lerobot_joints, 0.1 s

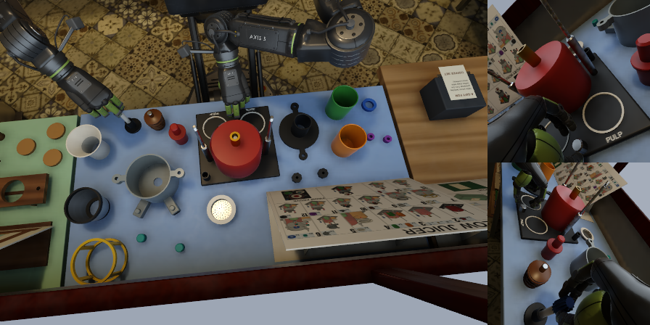R joints 86 100 -91 130 100 -50 -23, 331 -322 892, 1 0 -100, 68 73 1, 14, tips 15 31 124, 24 60 126, 6 59 125, -9 40 62, -21 40 56. L joints 85 11 -107 129 45 -103 127, 335 -3 824, 1 0 -100, -99 -12 -1, 30, tips 15 -24 124, 23 -69 125, 7 -69 125, -10 -40 65, -21 -39 59. Torso joints 352. Base. Camera 722 1 1513, -29 2 -96, 13 99 -2
{"right_j1.pos": 85.9, "right_j2.pos": 99.8, "right_j3.pos": -91.3, "right_j4.pos": 129.6, "right_j5.pos": 100.3, "right_j6.pos": -50.0, "right_j7.pos": -22.5, "right_grip.pos": 15, "right_thumb_x.pos": 14.6, "right_thumb_y.pos": 30.6, "right_thumb_z.pos": 124.4, "right_index_x.pos": 23.9, "right_index_y.pos": 60.1, "right_index_z.pos": 125.6, "right_middle_x.pos": 6.2, "right_middle_y.pos": 59.1, "right_middle_z.pos": 125.0, "right_ring_x.pos": -9.5, "right_ring_y.pos": 40.3, "right_ring_z.pos": 61.7, "right_little_x.pos": -20.7, "right_little_y.pos": 39.8, "right_little_z.pos": 55.6, "left_j1.pos": 85.0, "left_j2.pos": 10.5, "left_j3.pos": -106.7, "left_j4.pos": 128.5, "left_j5.pos": 45.0, "left_j6.pos": -102.6, "left_j7.pos": 126.5, "left_grip.pos": 31, "left_thumb_x.pos": 15.1, "left_thumb_y.pos": -24.1, "left_thumb_z.pos": 124.1, "left_index_x.pos": 23.5, "left_index_y.pos": -69.1, "left_index_z.pos": 125.1, "left_middle_x.pos": 6.7, "left_middle_y.pos": -69.5, "left_middle_z.pos": 124.8, "left_ring_x.pos": -10.0, "left_ring_y.pos": -39.9, "left_ring_z.pos": 65.0, "left_little_x.pos": -21.2, "left_little_y.pos": -38.6, "left_little_z.pos": 58.8, "t1.pos": 352.1, "forward.pos": 0.0, "left.pos": 0.0, "turn_left.pos": 0.0}

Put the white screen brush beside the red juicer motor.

{"right_j1.pos": 86.7, "right_j2.pos": 100.0, "right_j3.pos": -90.0, "right_j4.pos": 129.7, "right_j5.pos": 101.3, "right_j6.pos": -51.7, "right_j7.pos": -22.1, "right_grip.pos": 0, "right_thumb_x.pos": 16.8, "right_thumb_y.pos": 44.8, "right_thumb_z.pos": 120.3, "right_index_x.pos": 22.4, "right_index_y.pos": 51.3, "right_index_z.pos": 122.7, "right_middle_x.pos": 5.6, "right_middle_y.pos": 53.8, "right_middle_z.pos": 122.3, "right_ring_x.pos": -9.5, "right_ring_y.pos": 40.3, "right_ring_z.pos": 58.7, "right_little_x.pos": -19.9, "right_little_y.pos": 39.0, "right_little_z.pos": 54.3, "left_j1.pos": 87.5, "left_j2.pos": 10.7, "left_j3.pos": -104.2, "left_j4.pos": 129.8, "left_j5.pos": 48.6, "left_j6.pos": -103.5, "left_j7.pos": 126.2, "left_grip.pos": 82, "left_thumb_x.pos": 15.1, "left_thumb_y.pos": 5.9, "left_thumb_z.pos": 124.1, "left_index_x.pos": 23.5, "left_index_y.pos": -99.1, "left_index_z.pos": 125.1, "left_middle_x.pos": 6.7, "left_middle_y.pos": -99.5, "left_middle_z.pos": 124.8, "left_ring_x.pos": -10.0, "left_ring_y.pos": -40.7, "left_ring_z.pos": 65.7, "left_little_x.pos": -21.1, "left_little_y.pos": -38.7, "left_little_z.pos": 59.2, "t1.pos": 352.8, "forward.pos": 0.0, "left.pos": -0.2, "turn_left.pos": 0.0}
